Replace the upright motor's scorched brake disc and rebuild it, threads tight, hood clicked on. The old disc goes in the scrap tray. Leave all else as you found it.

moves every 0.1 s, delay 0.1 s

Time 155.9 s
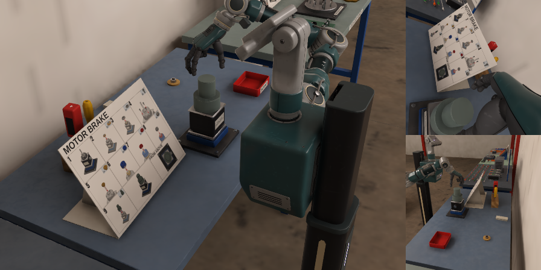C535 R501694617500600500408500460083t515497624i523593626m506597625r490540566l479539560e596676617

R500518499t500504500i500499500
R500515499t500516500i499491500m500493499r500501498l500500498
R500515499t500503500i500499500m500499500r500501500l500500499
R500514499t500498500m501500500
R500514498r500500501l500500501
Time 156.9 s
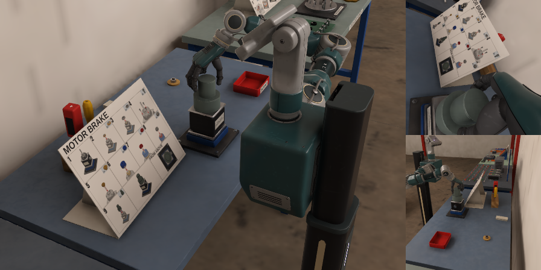C535 R501708617500600500408500460072t515503624i524590626m507590625r490541566l479539560e600679615

Rt500505500i500496500m500495500
Rt500510500i500491500m500490500
Rt500512500i500489500m500488500
Rt500511500i500489500m500488500
Rt500498500i500496500
Rt501518498i499492499m499492498r500500499l500500499
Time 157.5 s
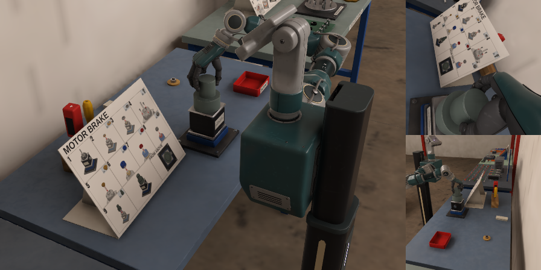C535 R501708617500600500408500460053t515512625i524581626m507580626r490541566l479539560e600679615

R501500499t504543487i498480496m499482494r500500497l500500497
Rt507562471i497469491m499472488l501500497
Rm499471488r500500497
Rt508561469i497465489m499467487r500500497l501501497
hold
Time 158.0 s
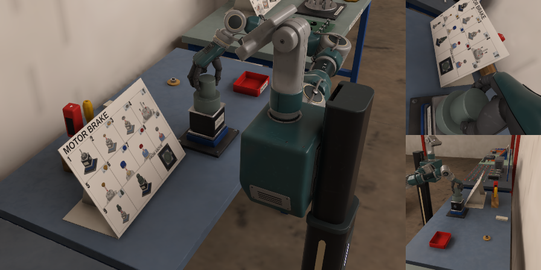C535 R501708617500600500408500460049t515515624i524580625m506579625r490540563l479539557e600679615

Ri496465489r500500497
Rt508561468r500500497l500500498
R500497499
R500491499r500501497l500501498
R500485499
R500480499
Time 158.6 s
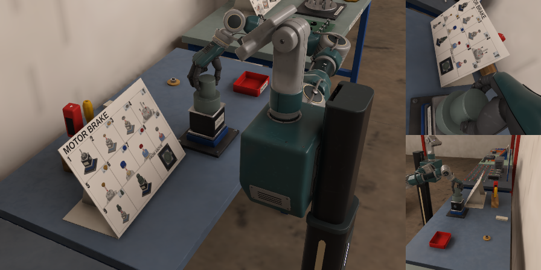C535 R501708617501600499408501460049t514514625i524579625m505578625r490541558l479540553e599679616

R501484498r499501499l500501499
R500492498
hold
hold
hold
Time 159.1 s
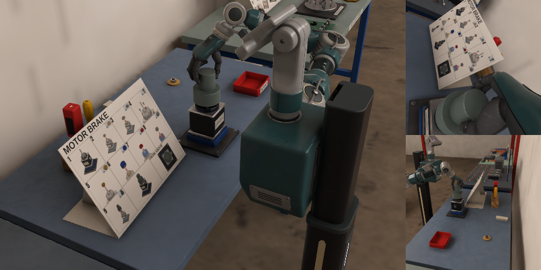C535 R501702617500600500408500460049t514514625i524579625m505578625r490542556l478542551e598678616

R501489499
R501478499
R500470498
R500467497
R501466498
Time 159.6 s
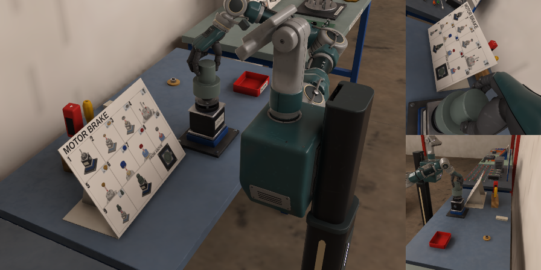C535 R501692617500600500408500460049t514514625i524579625m505578625r490542556l478542551e596676617

R501466499
R497466500500499500500e489484502
R491469502500498500500
R476483508501497500500
R461501513501496500500
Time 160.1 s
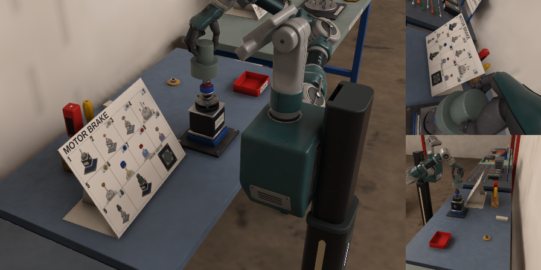C535 R498676618500600500409500459049t514514625i524579625m505578625r490542556l478542551e590668618

R456519515500496500500
R460530514500496500500
R468538512500496500500e479501503
R473543510501497501500e483504503
R475546509501498501500e484508503
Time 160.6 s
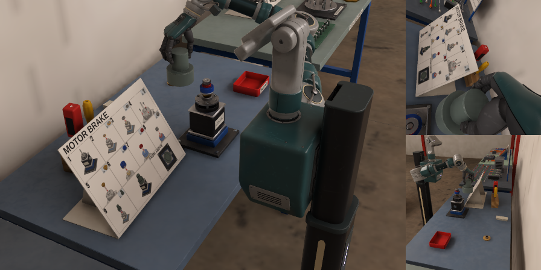C535 R477690626501600499412500452049t514514625i524579625m505578625r490542556l478542551e574663621

R475547509500498500500e480510503
R474546509500497500500e475511503
R474545509501497501500e475511502
R474545509501497501500
R476545508
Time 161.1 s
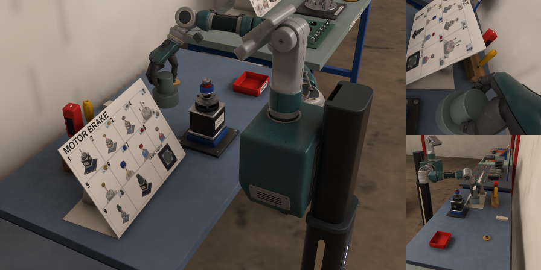C535 R464715632500600500415500448049t514514625i524579625m505578625r490542556l478542551e562668622

R479545507500498500500
R484543505
R491534502501499501500e486513499
R498523500
R501510499
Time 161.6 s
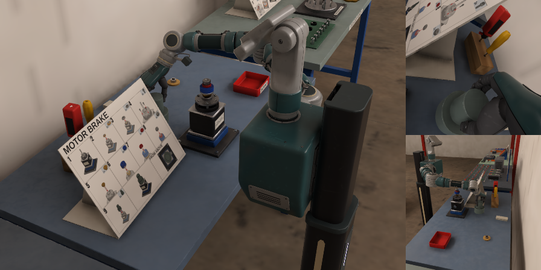C535 R455736635500600500416500445049t514514625i524579625m505578625r490542556l478542551e550676622

R501503498
hold
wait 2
R501501499
R501503499
R500504499
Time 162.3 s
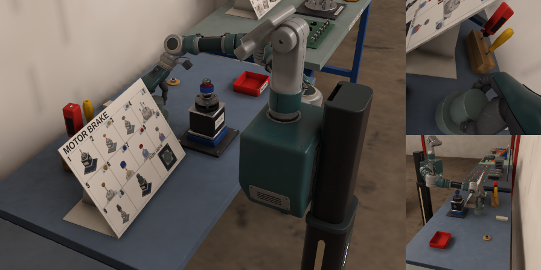C535 R456739635500600500416500445049t514514625i524579625m505578625r490542556l478542551e550677622

R500504499
R500504498
R501504498
R501504498
R501505499
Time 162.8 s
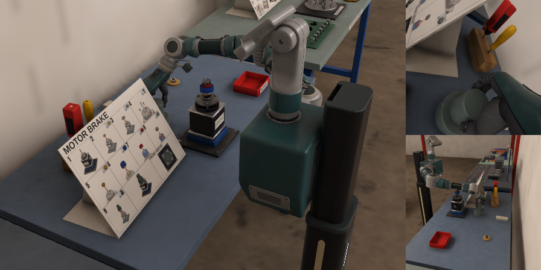C535 R456741635500600500416500445049t514514625i524579625m505578625r490542556l478542551e550679622

R500505499
R501499499
hold
hold
hold
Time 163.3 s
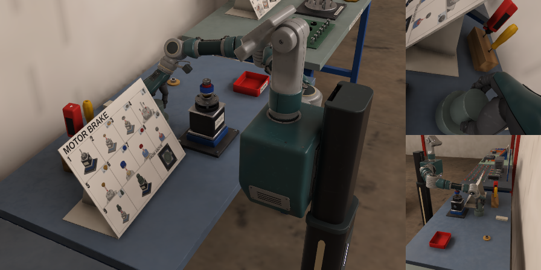C535 R456742635500600500416500445049t514514625i524579625m505578625r490542556l478542551e550679622

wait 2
Rt505550481i498473494m500475491r500501499
Rt501519497i499491499m500491498r500501500
Rt500499500i499500500m500500501r500499500
Rt500499500i499501500m500501500r500499500
Rt500499500i500502500m500501500
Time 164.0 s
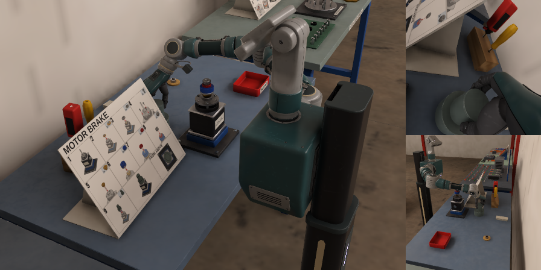C535 R456742635500600500416500445052t514513625i524580626m505579626r490542556l478542551e550679622

Rt500499500i500502500m500502500
Rt501496499i500505500m500505500r500500502l500499501
Rt501491499i500510500m501511499r500499504
Ri500511500m501511500l500498505
Rt500496500i500506500m501506500r500499506l500499504
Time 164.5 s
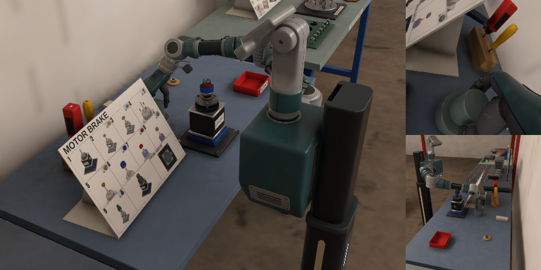C535 R456742635500600500416500445068t515505624i524589626m506588626r490541559l478541552e550679622

R501497499i500501500m501500500
R501488499t500501501i500497500r500500504l501500502
R501477498i500497500r500500502
R502463497500501500500t500501500m500499500r500500502l500500502
R505455496500503500500i500499500l500500502
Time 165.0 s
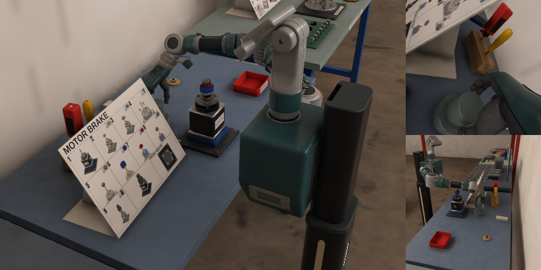C535 R456736635500600500416500445072t515503625i524590626m507590625r490540565l479540557e550678622

R514455493500509500500e522480501
R523461490500514500500
R528467488499517500500l501500501
R529471487499518500500
R528473487500519500500
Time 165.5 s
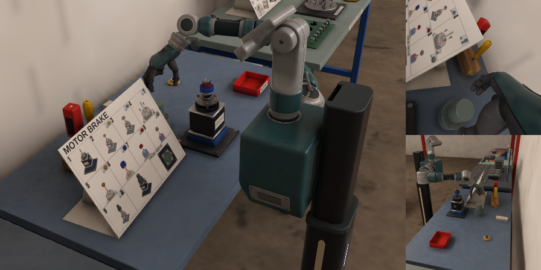C535 R465715631499600500406499465071t515504624i524590626m507590626r490540566l479540559e565669623

R529472487500519499500
R529472486499519499500
R529473487499519500500
R528477487500518500500
R528482487500518499500
